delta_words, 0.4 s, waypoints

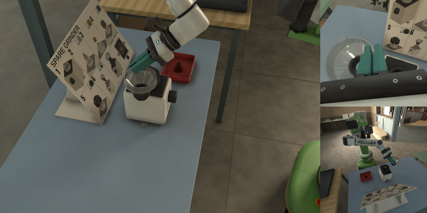R -78 704 778, -78 59 -21, -26 0 96, 7. Camera 981, 0 75 66, 100 0 0

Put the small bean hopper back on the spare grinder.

R right 18 up 41 away 90 cw 5 close 7
